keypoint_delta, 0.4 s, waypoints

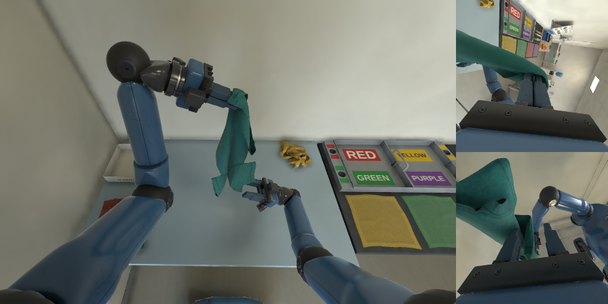R 62 635 372, -85 -53 -9, 11 0 -99, 46. L 13 293 401, 88 46 12, 46 -89 -3, 7. Base. Head 0 50. Camera 963, 0 77 64, 100 0 0

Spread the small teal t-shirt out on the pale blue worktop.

R466482499504493487509493497 L500500500498504500502496499 B500500500 E500500
